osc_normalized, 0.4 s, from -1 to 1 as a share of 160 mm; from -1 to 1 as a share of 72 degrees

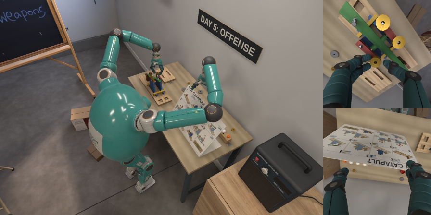R 453 -239 338, 0 0 -100, 0 100 0, 126, tips 0 -75 146, 12 74 147, -12 74 147. L 487 270 180, -1 -3 -100, -53 85 -2, 26, tips 0 22 145, 12 -21 147, -12 -21 147. Base. Camera -309 -760 1204, 42 51 -75, 77 -64 -1

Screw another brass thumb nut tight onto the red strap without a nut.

[0.000, 0.000, 0.000, 0.000, 0.000, 0.000, -1.00, 0.000, 0.000, 0.000, 0.000, 0.000, 0.000, 0.000, 0.000, 0.000, 0.000, 0.002, -0.002, 0.001, 0.001, -0.031, 0.71, 0.000, -0.025, 0.000, 0.000, 0.031, 0.000, 0.000, 0.030, 0.001, 0.000, 0.000, 0.000]
